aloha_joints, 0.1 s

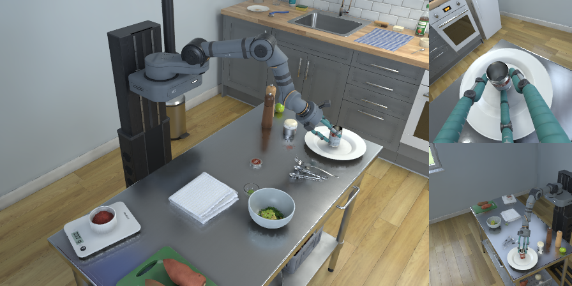R joints -34 14 69 86 123 34 -15, 716 403 71, 48 58 -66, 87 -30 38, 56. Torso joints 918. Base. Camera 1238 -1025 1009, -53 63 -57, 76 65 1
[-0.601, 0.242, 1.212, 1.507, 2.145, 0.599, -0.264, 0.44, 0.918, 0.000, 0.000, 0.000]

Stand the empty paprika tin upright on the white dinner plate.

[-0.605, 0.249, 1.224, 1.503, 2.152, 0.607, -0.278, 0.38, 0.918, 0.000, 0.000, 0.000]
